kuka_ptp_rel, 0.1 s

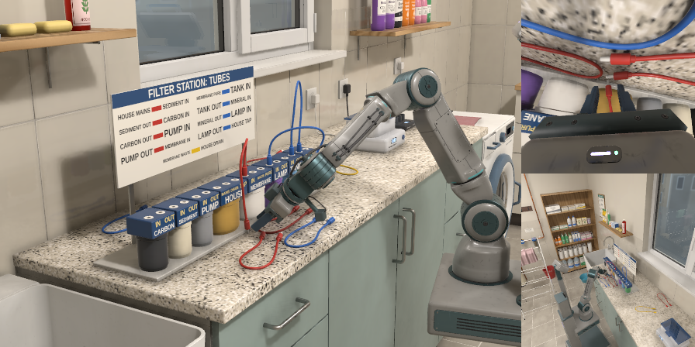R joints -6 25 41 106 -77 52 84, 589 260 939, 72 -15 -68, -2 97 -24, 34. Torso joints 369. Base. Camera 5 1840 1523, 33 -91 -26, -94 -34 -2

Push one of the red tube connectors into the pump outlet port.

PTP_REL {A1 -0.02, A2 0.85, A3 -0.32, A4 -1.21, A5 -0.14, A6 -0.06, A7 -0.74}
